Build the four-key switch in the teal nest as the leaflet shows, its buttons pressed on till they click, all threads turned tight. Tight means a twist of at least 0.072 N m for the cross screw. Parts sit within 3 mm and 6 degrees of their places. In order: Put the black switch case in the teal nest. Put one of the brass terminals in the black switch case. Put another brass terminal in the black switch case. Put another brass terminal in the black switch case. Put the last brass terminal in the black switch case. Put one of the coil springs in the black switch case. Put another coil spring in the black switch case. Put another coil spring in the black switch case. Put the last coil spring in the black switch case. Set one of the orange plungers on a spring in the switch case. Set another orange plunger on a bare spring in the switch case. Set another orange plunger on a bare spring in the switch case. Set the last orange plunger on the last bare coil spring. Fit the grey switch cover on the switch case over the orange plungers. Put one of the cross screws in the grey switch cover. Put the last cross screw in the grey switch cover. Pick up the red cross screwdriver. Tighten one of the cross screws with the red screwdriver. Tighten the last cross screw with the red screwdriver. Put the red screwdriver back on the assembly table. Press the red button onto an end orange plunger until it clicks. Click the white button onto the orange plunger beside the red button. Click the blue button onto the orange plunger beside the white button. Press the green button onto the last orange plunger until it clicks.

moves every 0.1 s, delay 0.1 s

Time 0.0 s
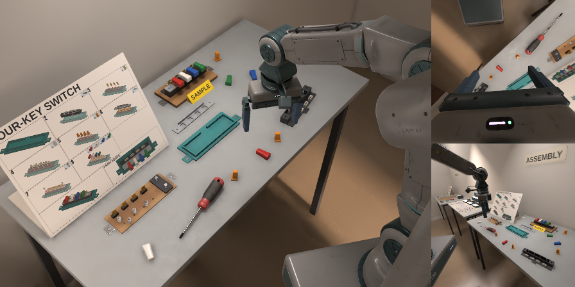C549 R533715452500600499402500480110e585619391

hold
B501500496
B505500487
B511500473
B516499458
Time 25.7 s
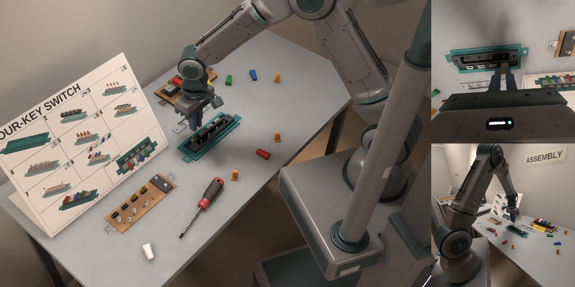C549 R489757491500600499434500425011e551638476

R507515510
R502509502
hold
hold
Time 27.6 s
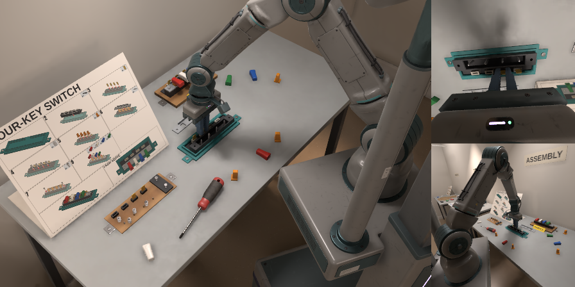C549 R492766495500600500434500425011e549642480

R500500499499501500510
R500500499499501500508
R500500500500500500500
hold
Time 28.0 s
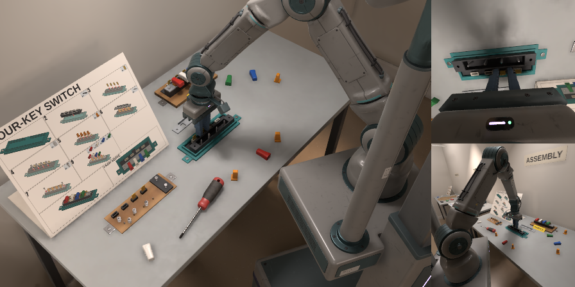C549 R492766495500600499433499426019e549642480

R500499500
R500493500
R498485498
R492477489
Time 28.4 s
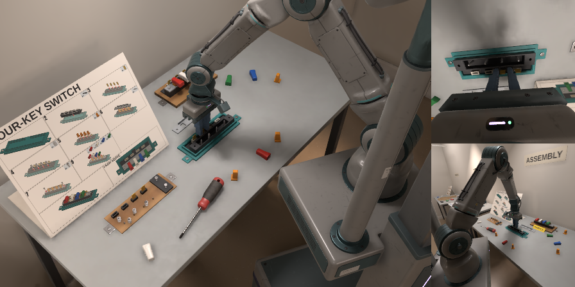C549 R492764495500600499433500426019e549642480

R483474477500500500503
R472481462
R464489453
R461497447
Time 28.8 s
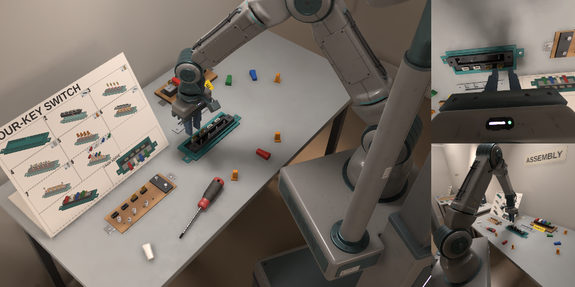C549 R483756484500600499433500426022e549639474

R460499447
R460500447
R460500447
R460500447
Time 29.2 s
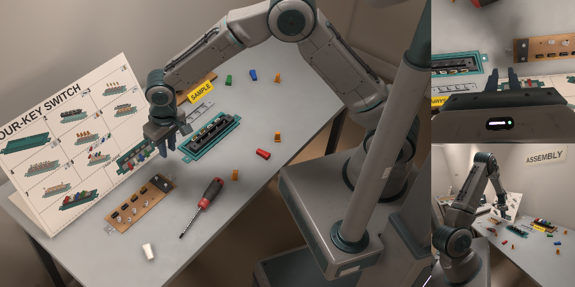C549 R467755463501600499433500426022e538644465

R462500449
R466501454
R472503462
R481504475
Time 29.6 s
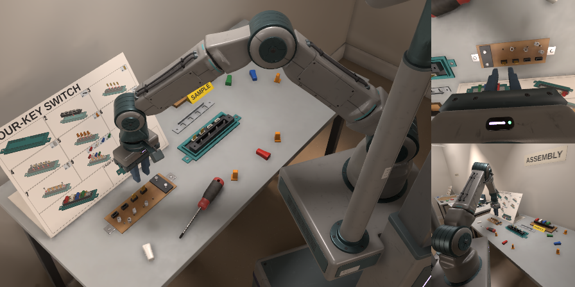C549 R451756443501600499433500426022e528653454

R489505487
R496503495
R499501498
hold
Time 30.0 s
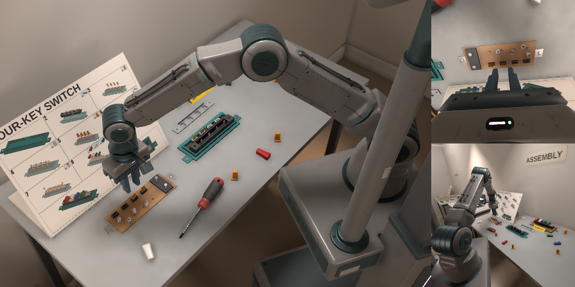C549 R447757438501600499433500426022e524658450

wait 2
R500508500
R500517500
R500522500
R500520501
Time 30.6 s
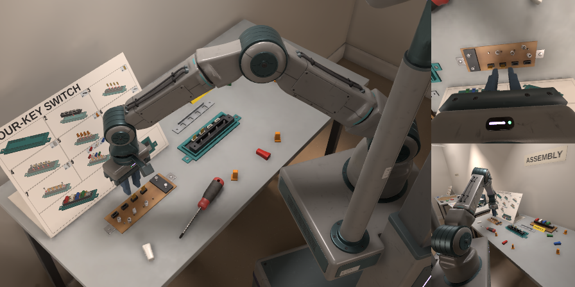C549 R447760438501600499433500426022e523660450

R501514501
R500509500e497506504
R500504500
R500502500500500500478
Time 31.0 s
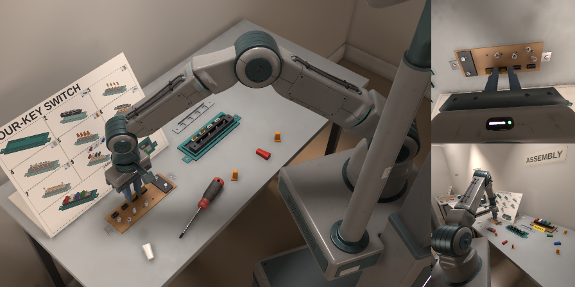C549 R447767438501600499433500425022e521663450

hold
hold
hold
R500499500
R500494500
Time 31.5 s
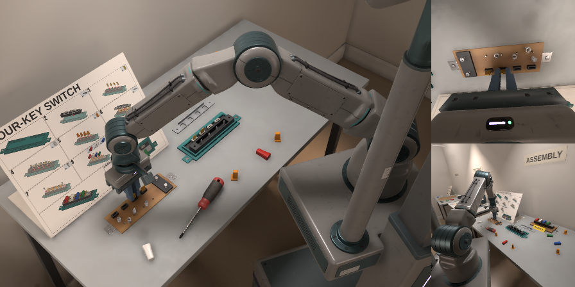C549 R447767438501600499433500425011e521663451

R501486501
R506475508
R513468517
R524472532
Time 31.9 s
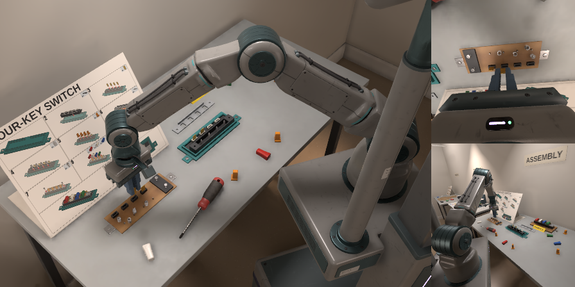C549 R448761440501600499433500425011e523660452

R534482544
R539493552
R540498553
R540500553
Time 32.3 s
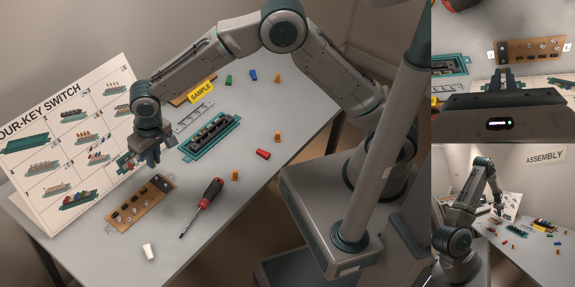C549 R462754457500600499433500425011e534648460

R540500553
R540500553
R540500552
R540501552
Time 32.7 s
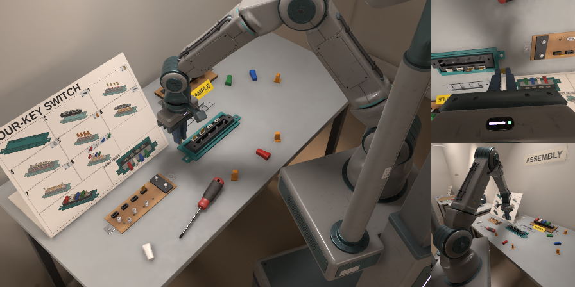C549 R479754478500600499433500425011e545641470

R540503551
R535509545
R527514536
R516517522
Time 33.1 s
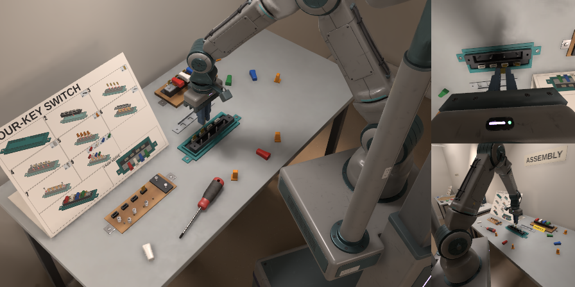C549 R494757497500600499433499425011e554637478

R507514510
R502509502500500500500
hold
R500501500
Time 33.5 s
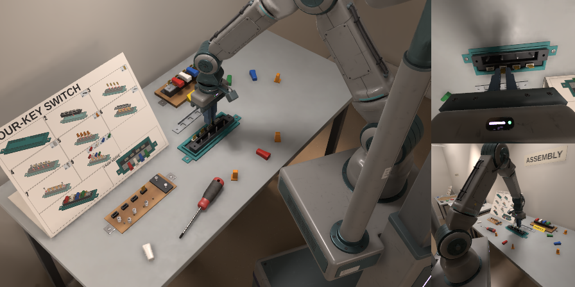C549 R497762501500600499433499425011e554639482

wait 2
R500501500
R500502500
R500504500
R500505500
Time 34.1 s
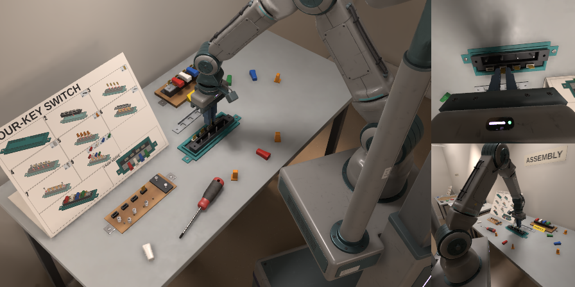C549 R497762501500600499433499425011e554640482

R500506500
R500506500
R501506500
R501506500
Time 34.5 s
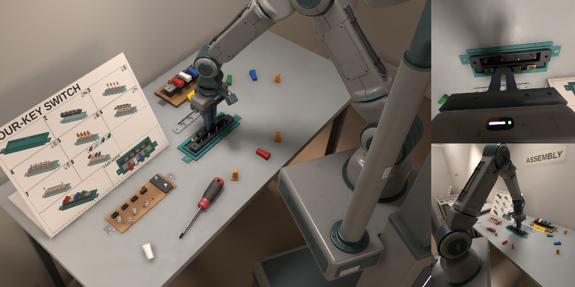C549 R497765501500600499433499425011e553641483

R501505500
hold
R500500500
hold
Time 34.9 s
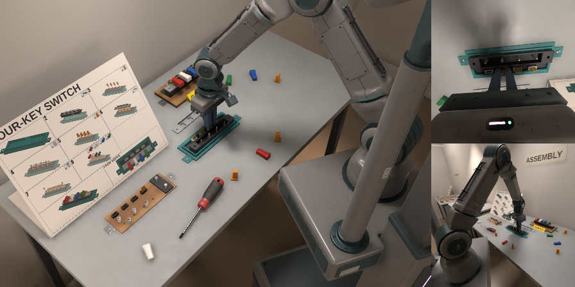C549 R497766501500600499433499426011e552642483

hold
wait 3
R500500500500500500510
R500500500500500500508
hold
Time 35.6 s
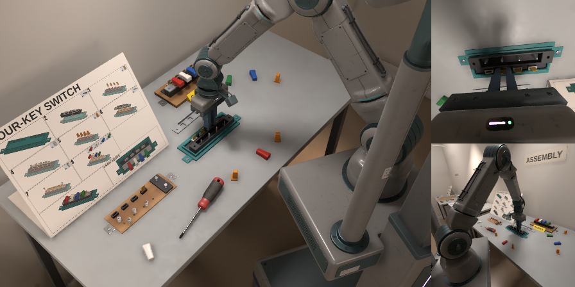C549 R497766501500600499433499425021e552642483

hold
R500499500
R500493500
R499486498
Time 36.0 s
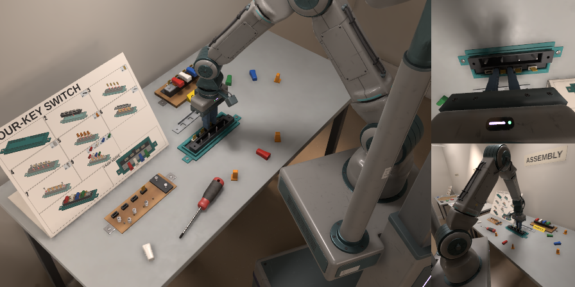C549 R497766501501600499433500425019e552642483

R493478489
R485475478500500500503
R473480464
R465489453
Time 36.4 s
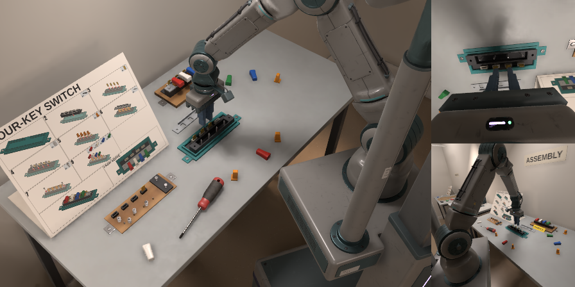C549 R493757496500600499433499426022e554638479

R461496447
R460499446
R461500447
R461500447
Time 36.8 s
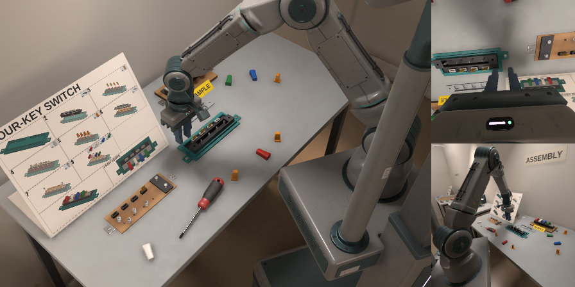C549 R477755475501600499433500425022e545640470

R461500447
R462501447500499500500
R465502452
R471502460
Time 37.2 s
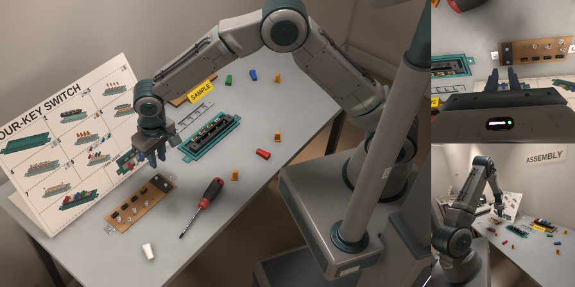C549 R461755454501600499434500425022e534647460

R481504474
R489505486
R495504495
R498501498
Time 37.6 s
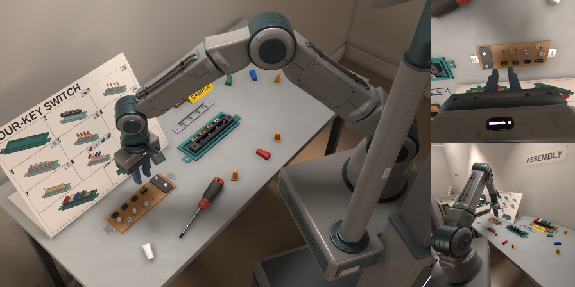C549 R453757444501600499434500425022e528654454

hold
hold
hold
R500508501
R500516501500501500500
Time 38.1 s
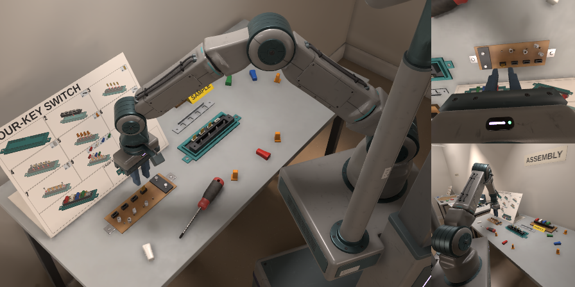C549 R453757444501600499434500425022e527654454

R500522501
R500520500
R501515500
R500509500
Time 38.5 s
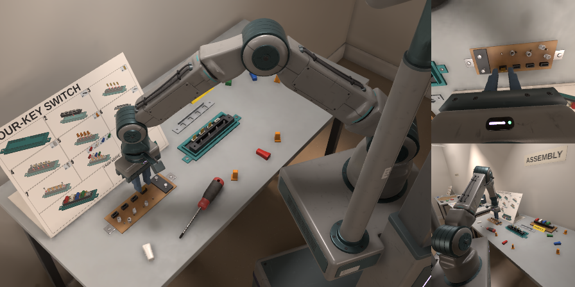C549 R453766444501600499433500426022e525658454

R500504500
R500502500500500500478
hold
hold
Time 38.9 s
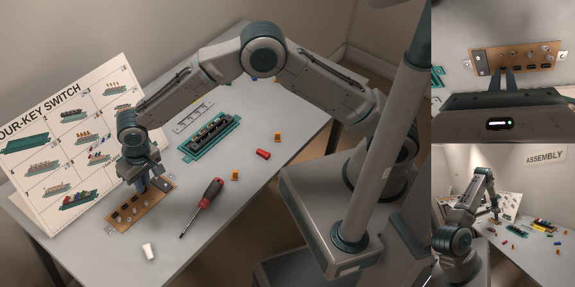C549 R453767444501600499433500426011e524659454

hold
R501499500
R501494500
R501486501
R506475507
R513468517
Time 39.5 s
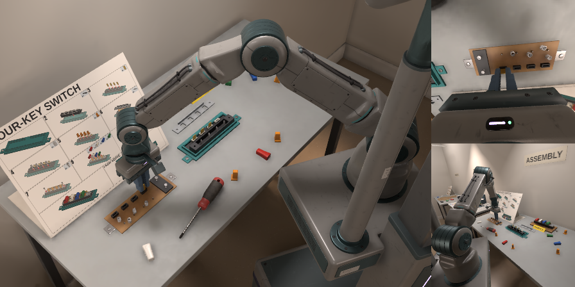C549 R453765444501600499433500426011e525658454

R524472532
R533483545
R539493552
R540497553
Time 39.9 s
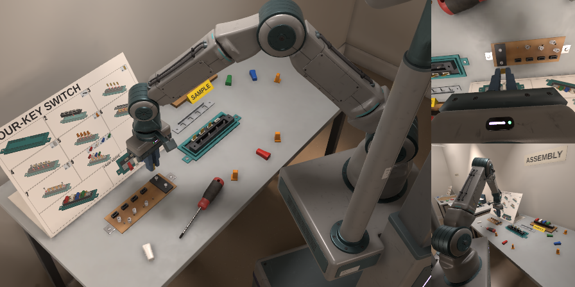C549 R462755456501600499433500425011e534647459

R540499553500500500500
R540500553
R540500553
R540500552
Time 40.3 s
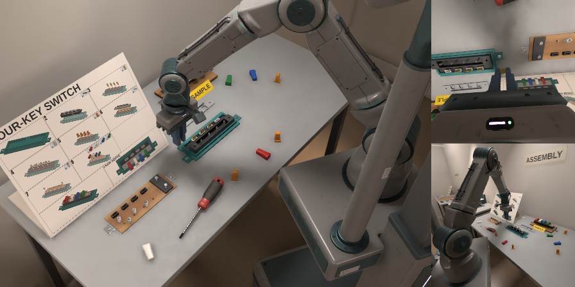C549 R478754477500600499433499425011e546640469

R540501552e526492525
R539503551
R534509546
R527515536
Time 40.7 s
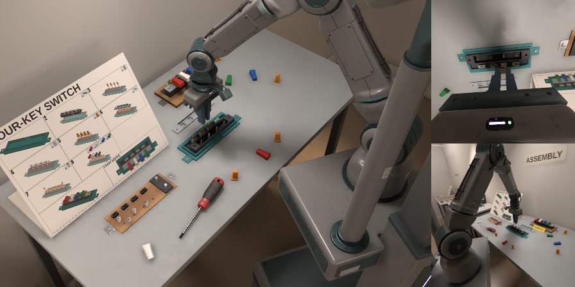C549 R495755498500600499433499425011e556636479

R517517521
R508515509
R502508502
R500503501
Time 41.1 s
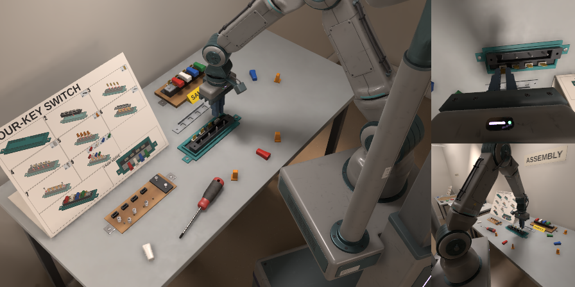C549 R503761508500600499433499426011e558638484

R500501500
hold
hold
hold
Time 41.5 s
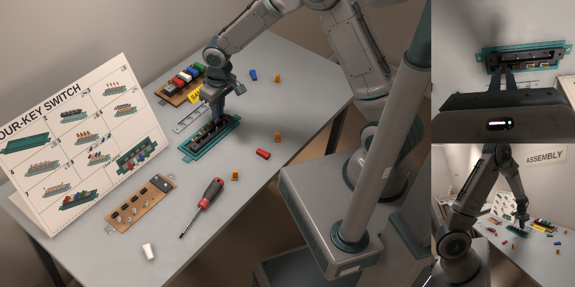C549 R503762508500600499433500426011e558639485

hold
R500501500
R499503500
R499505500
R500505500
R500505500
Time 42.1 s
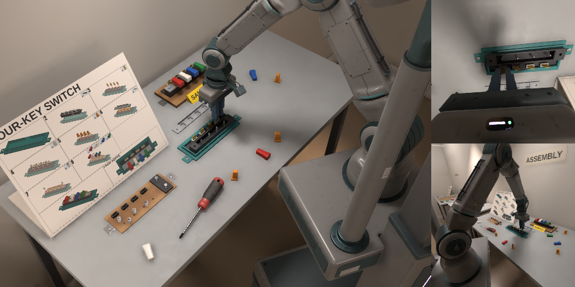C549 R503763508501600499433500426011e557639485

R500506500
R500506500
R501505500
R501503500
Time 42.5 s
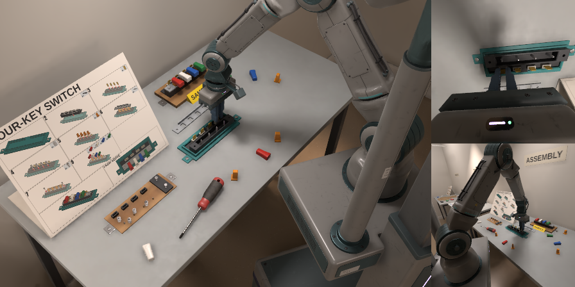C549 R503765508500600499433500426011e556641486

hold
hold
R500501500500500500510
R500501500500500500508
hold
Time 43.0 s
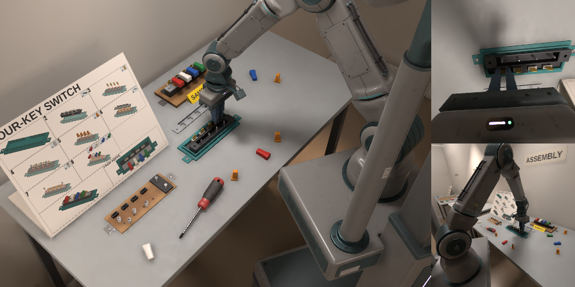C549 R503766508500600499433500426016e556641486

hold
R500497500
R500492500
R498485496500498500500
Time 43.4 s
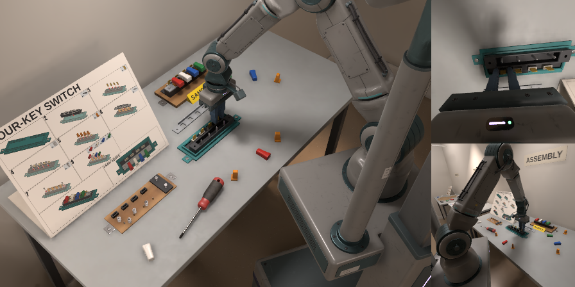C549 R503766508500600499433500426019e556641486

R491480484500495500500
R481479470500491500500
R473486456500485500500
R467493448500480500500
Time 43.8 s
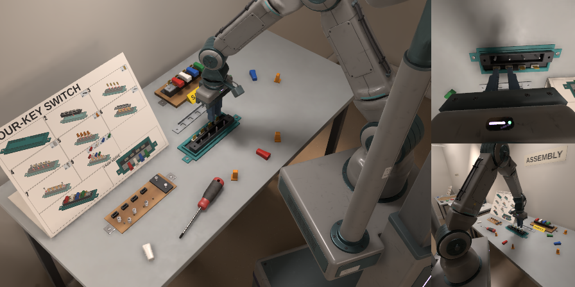C549 R499759502500600499438499421019e557638482

R466498443500476500500
R465500443500474500500
R465500443500473500500
R465500443500473500500
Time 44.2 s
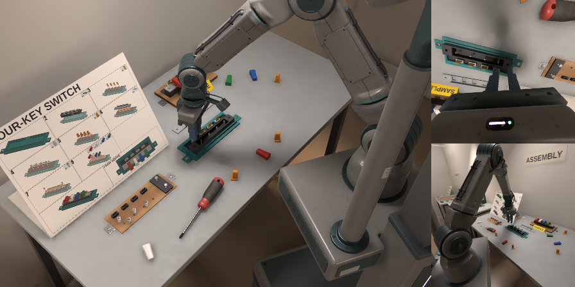C549 R485757480501600499466500406019e549639475

R466500443499473500500
R466500443499474500500
R466500444500476500500
R467501445500479501500
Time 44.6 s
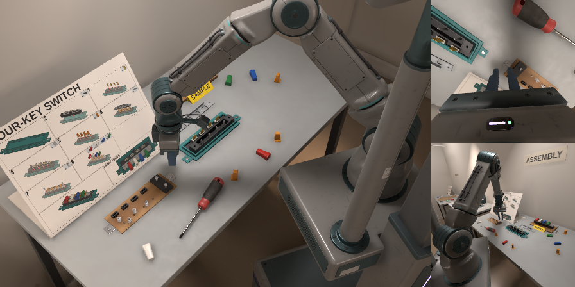C549 R471757457501600499504499400019e539645468

R470501451500483501500
R476503461500488501500
R484504474500493500500
R492505486
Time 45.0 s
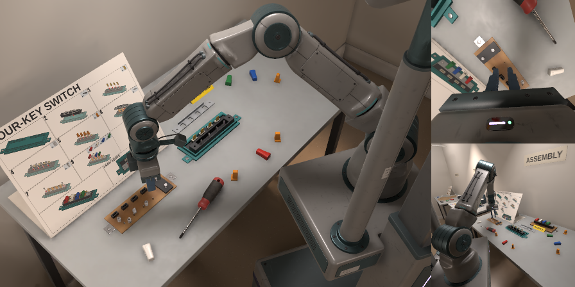C549 R458758437501600500529499404019e529653460

R497503495500499500500
R499501498
hold
hold
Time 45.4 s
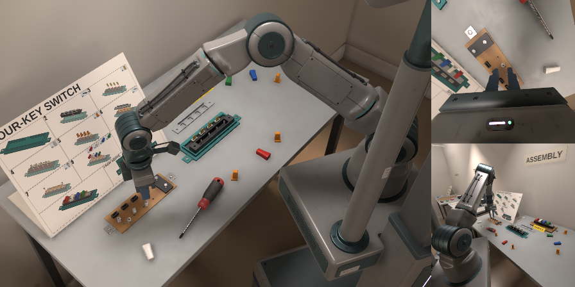C549 R456759434501600500532499405019e526656458

hold
hold
R500508501
R500517501
R500522500499500500500
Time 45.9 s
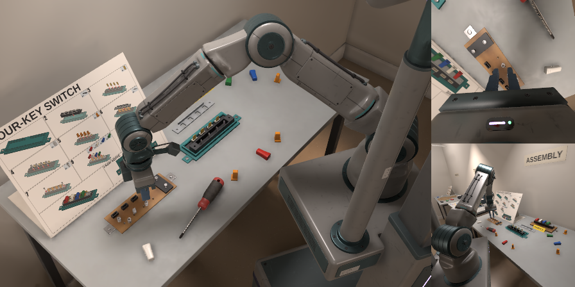C549 R456761434501600500532499405019e526656458

R500519500
R500514500
R500509500
R500505500
